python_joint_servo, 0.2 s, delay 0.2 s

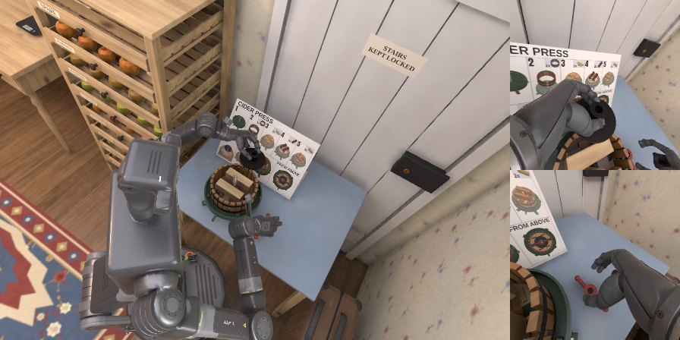R joints 50 14 -80 113 9 -85 110, 403 99 100, 11 49 -87, 98 -21 0, 56, tips 15 11 124, 23 82 125, 6 82 125, -10 40 66, -21 39 60. L joints -14 37 35 139 56 -72 72, 380 328 240, 46 -68 -58, -78 -62 11, 31, tips 15 -24 124, 23 -70 125, 6 -70 125, -10 -43 56, -22 -42 51. Torso joints 297. Base. Camera 124 -355 1225, 21 51 -83, 97 -19 13
right.servo_j([0.877, 0.251, -1.391, 1.977, 0.151, -1.478, 1.921])
right.gripper.move(0.056)
right.move_thumb(0.015, 0.011, 0.124)
right.move_index(0.023, 0.082, 0.125)
right.move_middle(0.006, 0.082, 0.125)
right.move_ring(-0.010, 0.040, 0.066)
right.move_little(-0.021, 0.039, 0.060)
left.servo_j([-0.249, 0.648, 0.610, 2.424, 0.973, -1.252, 1.259])
left.gripper.move(0.031)
left.move_thumb(0.015, -0.024, 0.124)
left.move_index(0.023, -0.070, 0.125)
left.move_middle(0.006, -0.070, 0.125)
left.move_ring(-0.010, -0.043, 0.056)
left.move_little(-0.022, -0.042, 0.051)
torso.move(0.297)
base.move(0.000, 0.000, 0.000)

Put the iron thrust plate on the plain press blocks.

right.servo_j([0.833, 0.215, -1.415, 1.926, 0.070, -1.517, 1.999])
right.move_ring(-0.010, 0.040, 0.067)
right.move_little(-0.021, 0.040, 0.060)
left.servo_j([-0.378, 0.645, 0.721, 2.439, 1.498, -1.221, 0.751])
left.gripper.move(0.016)
left.move_thumb(0.023, -0.066, 0.105)
left.move_index(0.021, -0.048, 0.117)
left.move_middle(0.005, -0.049, 0.117)
left.move_little(-0.021, -0.041, 0.051)
